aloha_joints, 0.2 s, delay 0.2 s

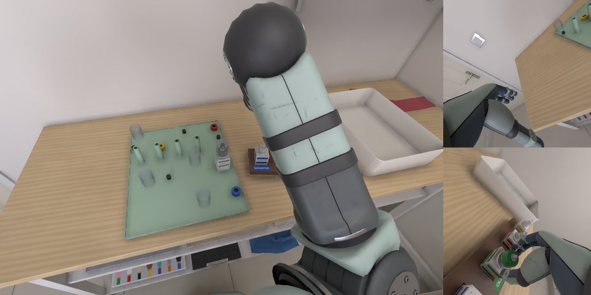R joints 136 -3 -29 111 18 -37 92, 374 -460 105, 0 1 -100, -56 -83 -1, 37, tips 12 14 105, 20 64 106, 5 63 105, -9 35 51. L joints 158 -8 -42 124 -39 -5 -15, 457 327 204, 0 0 -100, -100 0 0, 81, tips 13 10 103, 18 -89 104, 3 -89 105, -11 -90 102. Torso joints 667. Base. Head -33 48. Camera 120 -42 598, 56 -36 -75, -54 -84 0
[2.758, -0.140, -0.732, 2.163, -0.681, -0.093, -0.258, 1.00, 0.013, 0.010, 0.103, 0.018, -0.089, 0.104, 0.003, -0.089, 0.105, -0.011, -0.090, 0.102, 2.377, -0.045, -0.511, 1.931, 0.310, -0.652, 1.605, 0.46, 0.012, 0.014, 0.105, 0.020, 0.064, 0.106, 0.005, 0.063, 0.105, -0.009, 0.035, 0.051, 0.667, 0.000, 0.000, 0.000, -0.574, 0.845]

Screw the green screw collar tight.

[2.757, -0.141, -0.731, 2.162, -0.681, -0.093, -0.256, 1.00, 0.013, 0.010, 0.103, 0.018, -0.089, 0.104, 0.003, -0.089, 0.105, -0.011, -0.090, 0.102, 2.502, -0.050, -0.612, 2.232, 0.109, 0.035, 0.892, 0.44, 0.013, 0.015, 0.105, 0.020, 0.064, 0.106, 0.005, 0.062, 0.105, -0.009, 0.034, 0.055, 0.667, 0.000, 0.000, 0.000, -0.574, 0.845]
